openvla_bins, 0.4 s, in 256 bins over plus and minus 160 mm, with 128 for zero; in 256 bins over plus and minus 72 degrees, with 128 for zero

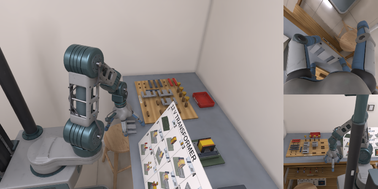R -90 175 1017, 9 79 61, -12 -60 79, 90, tips 0 -54 157, 104 0 153, 0 55 157, -97 0 156. Base. Camera 764, 2 -80 -60

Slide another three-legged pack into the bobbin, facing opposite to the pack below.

140 115 124 128 128 128 119 128 128 128 124 128 130 128 128 128 128 128 128 128 128 128
